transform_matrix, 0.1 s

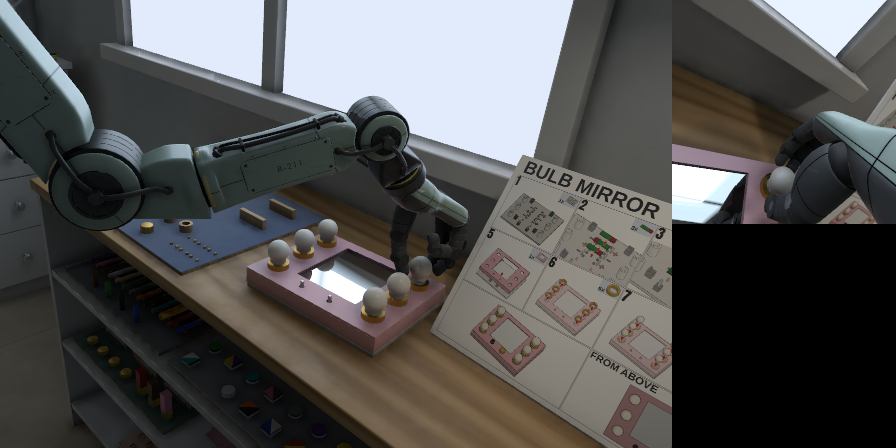R 662 -324 78, -1 -1 -100, 93 -37 0, 40, tips 20 27 149, 31 85 150, 8 85 150, -13 48 79. Base. Camera -21 -716 498, 69 58 -43, 67 -74 9
matrix: 0.373 0.928 -0.008 0.662 0.928 -0.373 -0.008 -0.324 -0.011 -0.004 -1.000 0.078; gripper: 0.040; thumb: 0.020 0.027 0.149; index: 0.031 0.085 0.150; middle: 0.008 0.085 0.150; ring: -0.013 0.048 0.079
base: 0.000 0.000 0.000

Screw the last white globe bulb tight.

matrix: 0.102 0.995 -0.006 0.662 0.995 -0.102 0.007 -0.325 0.007 -0.006 -1.000 0.078; gripper: 0.039; ring: -0.014 0.048 0.079
